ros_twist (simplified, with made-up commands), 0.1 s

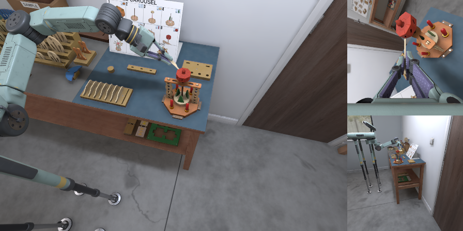R 620 -474 1053, 15 -76 -63, -50 49 -71, 2. Base. Camera 89 -627 1541, 50 12 -86, 24 -97 0

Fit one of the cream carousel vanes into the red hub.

twist: {linear: {x: -0.014, y: -0.012, z: 0.000}, angular: {x: 0.00, y: 0.00, z: 0.00}}
gripper: {position: 0.000}
cmd_vel: {linear: {x: 0.000, y: 0.000}, angular: {z: 0.00}}
